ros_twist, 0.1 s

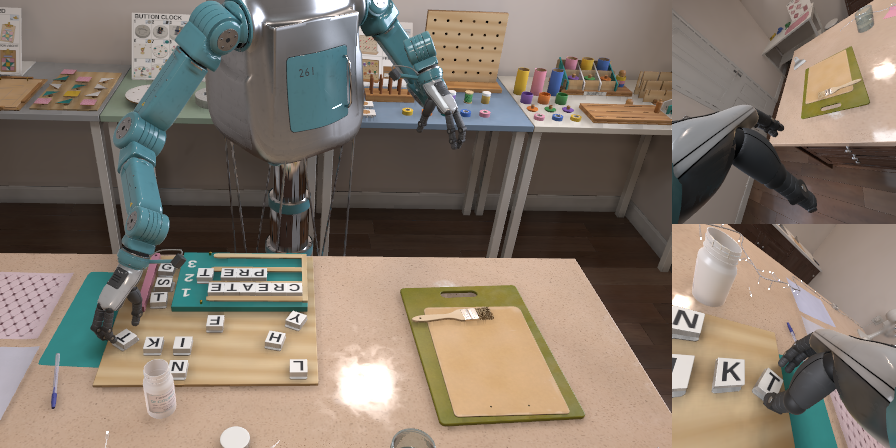R 265 -654 47, 0 0 -100, 22 -98 0, 45, tips 15 17 124, 21 77 125, 4 77 125. L 368 180 290, 0 0 -100, -100 0 0, 96, tips 15 12 123, 21 -106 124, 4 -106 125. Base. Camera 1261 -1027 960, -60 59 -54, 67 74 5

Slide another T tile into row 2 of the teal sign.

right_twist: {linear: {x: 0.000, y: 0.000, z: 0.000}, angular: {x: 0.00, y: 0.00, z: 0.00}}
right_gripper: {position: 0.045}
right_thumb: {thumb_x: 0.000, thumb_y: 0.000, thumb_z: 0.000}
right_index: {index_x: 0.000, index_y: 0.000, index_z: 0.000}
right_middle: {middle_x: 0.000, middle_y: 0.000, middle_z: 0.000}
left_twist: {linear: {x: 0.000, y: 0.000, z: 0.000}, angular: {x: 0.00, y: 0.00, z: 0.00}}
left_gripper: {position: 0.096}
left_thumb: {thumb_x: 0.000, thumb_y: 0.000, thumb_z: 0.000}
left_index: {index_x: 0.000, index_y: 0.000, index_z: 0.000}
left_middle: {middle_x: 0.000, middle_y: 0.000, middle_z: 0.000}
cmd_vel: {linear: {x: 0.000, y: 0.000}, angular: {z: 0.00}}
